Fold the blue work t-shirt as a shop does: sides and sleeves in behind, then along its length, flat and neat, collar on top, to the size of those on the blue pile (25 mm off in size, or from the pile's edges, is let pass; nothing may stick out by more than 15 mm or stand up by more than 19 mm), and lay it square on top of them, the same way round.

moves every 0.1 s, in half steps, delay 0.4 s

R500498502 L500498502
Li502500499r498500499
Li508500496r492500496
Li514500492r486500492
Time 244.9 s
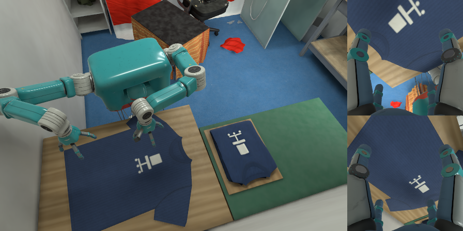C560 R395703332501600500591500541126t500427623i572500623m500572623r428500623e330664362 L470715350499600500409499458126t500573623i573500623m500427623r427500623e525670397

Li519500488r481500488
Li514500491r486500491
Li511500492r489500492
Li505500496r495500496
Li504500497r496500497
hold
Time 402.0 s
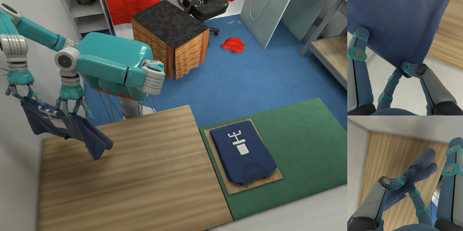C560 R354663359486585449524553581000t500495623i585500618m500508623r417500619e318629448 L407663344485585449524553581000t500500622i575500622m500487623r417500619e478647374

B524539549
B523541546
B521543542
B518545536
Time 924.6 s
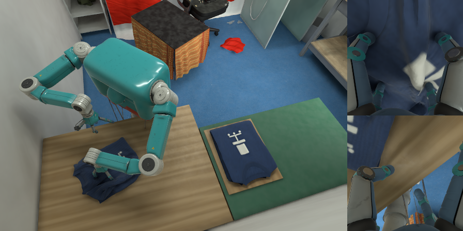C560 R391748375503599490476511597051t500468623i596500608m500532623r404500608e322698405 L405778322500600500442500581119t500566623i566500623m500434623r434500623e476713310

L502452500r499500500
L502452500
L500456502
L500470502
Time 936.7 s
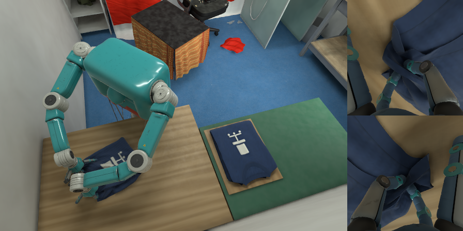C560 R371779322500600499442500581003t500493622i588500616m500509622r411500615e349710390 L395778292500600499442501582003t500505622i596500609m500488621r407500611e463711313

Ri497500502r501500501 Li494500504
Ri496500502 L502502498i494500504
Li494500503
Ri498500501 Li494500503
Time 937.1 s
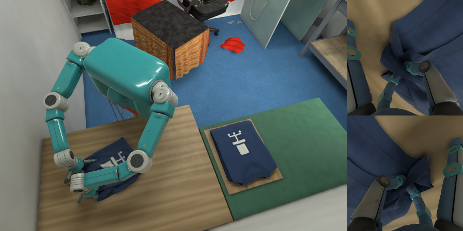C560 R371779322500600500442500581003t500493622i584500618m500509622r414500617e349710390 L395779292500600500442500581001t500504621i590500614m500489620r411500614e463711313

Ri497500501 L504502497i495500503
Li494500503
Ri497500501
Ri497500501 Li498500501
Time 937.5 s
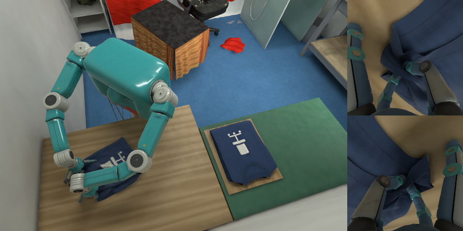C560 R371779322500600500442500581002t500493622i581500620m500509622r415500617e349710390 L395779292500600500442500581001t500504621i583500618m500489620r412500616e463711313

L502504498i499500500
hold
L504502497
hold
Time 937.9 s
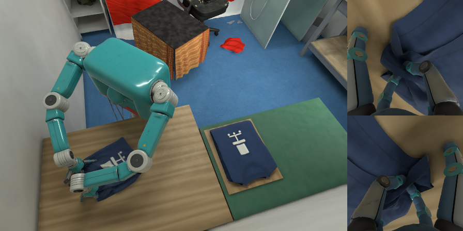C560 R371779322500600500442500581002t500493622i577500621m500509622r415500617e349710390 L395779292500600500442500582001t500504621i576500622m500489620r412500616e463711313

hold
hold
hold
hold
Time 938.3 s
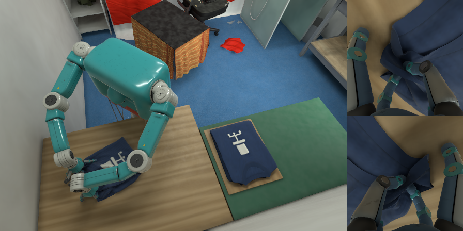C560 R371779322500600500442500581002t500493622i576500622m500509622r415500617e349710390 L395779292500600500442500582001t500504621i575500622m500489620r412500616e463711313

hold
hold
hold
hold
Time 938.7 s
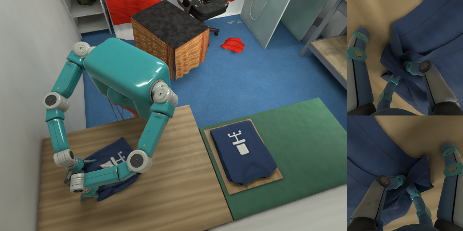C560 R371779322500600500442500581002t500493622i576500622m500509622r415500617e349710390 L395779292500600500442500581001t500504621i575500622m500489620r412500616e463711313

L502504498
hold
hold
hold
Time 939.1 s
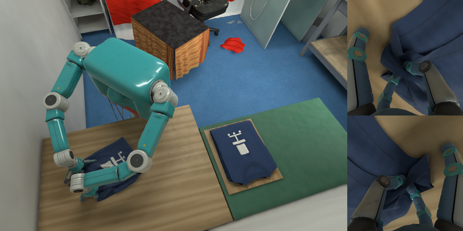C560 R371779322500600500442500581002t500493622i576500622m500509622r415500617e349710390 L395779292500600500442500581001t500504621i575500622m500489620r412500616e463711313

hold
hold
R499500504500500500500 L504498497500500502500
R499494504 L506492497502500502500
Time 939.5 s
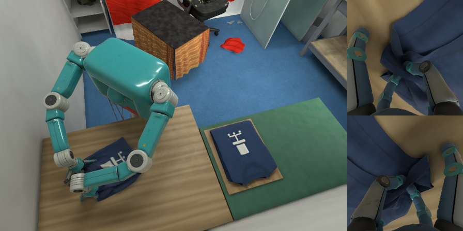C560 R371779322500600500442500581002t500493622i576500622m500509622r415500617e349710390 L395779292500600500442500581001t500504621i575500622m500489620r412500616e463711313

R501484506498500498500 L508482497502500502500
R503472508495500497500 L510470499505498503500
R505466509493500497500 L512464502505498505500
R508464511493500497500 L514462502505500505500m500535468
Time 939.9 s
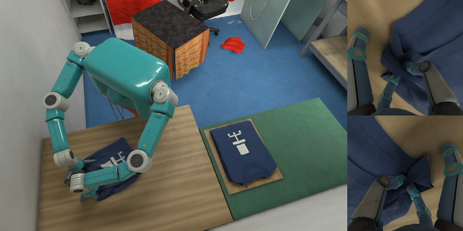C560 R371778322501600500442501581002t500493622i576500622m500509622r415500618e349710390 L395778292499600500442499582001t500504621i575500622m500489620r413500616e464711313

R510464513495500497500 L517464506507500503500
R512466514495500497500 L519464507507500503500
R515468516495500497500 L521464507505500503500
R517468516495500497500 L524466509505500503500
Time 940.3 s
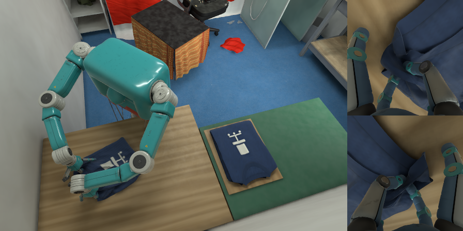C560 R372774323503600496442504581002t500493622i576500622m500509622r416500618e344708392 L397774292497600503442496581001t500504621i575500622m500489620r415500617e467709311

R519470517495500497500 L524470513505500503500
R519474517495500497500 L524474511505500503500
R514482514 L521480507
R509488509500500498500m500463462 L515486504502500502500
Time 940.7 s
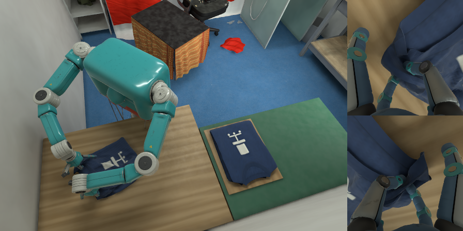C560 R375766326506600492442510581002t500493623i575500622m500508621r416500618e337704395 L401766294494599508442490581001t500504621i575500622m500489620r415500617e474706309

R505494505 L508492501
hold
hold
hold
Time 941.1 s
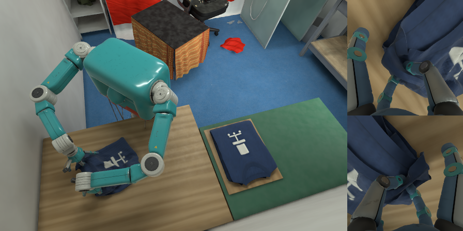C560 R378762329507599489442513580002t500493623i575500622m500508621r416500618e335703396 L404762296492599511443486581001t500504621i575500622m500489620r415500617e479705308

hold
R501496504 L504494501
R503492506 L507490503
R507488507 L511486504
R512484510500502500500 L513482506
R516478512 L518476509
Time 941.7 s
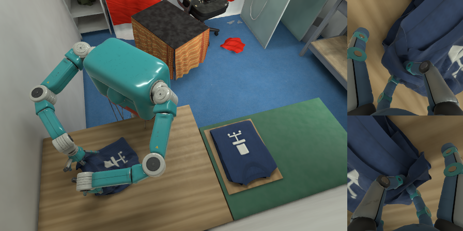C560 R379761329508599489442514580002t500493623i575500622m500508621r416500618e335703396 L405761297491599512443485581001t500504621i575500622m500489620r415500617e480705307

R520474515498500500500 L520470515
R525468518 L527466518502498500500
R529464520 L530464522
R534462521500500498500 L534462523
